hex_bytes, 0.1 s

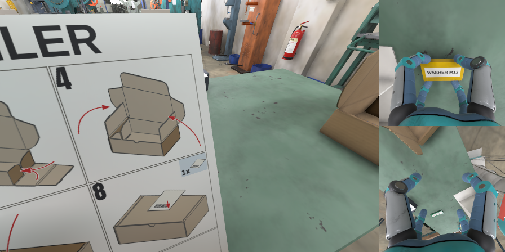R 233 -60 219, 0 100 0, -86 0 -50, 101, tips 0 -57 123, 57 0 123, 0 57 123, -57 0 123. L -402 243 151, -1 100 0, -93 -1 38, 63, tips 0 38 123, 37 0 123, 0 -38 123, -37 0 123. Base. Head 0 40. Camera 268, 0 64 77, 100 0 0

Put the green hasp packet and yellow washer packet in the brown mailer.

80080080080080080032D8008008008008008008008008008008008007FD806775800800800A08800800800800800800800800800800800800800800800800800
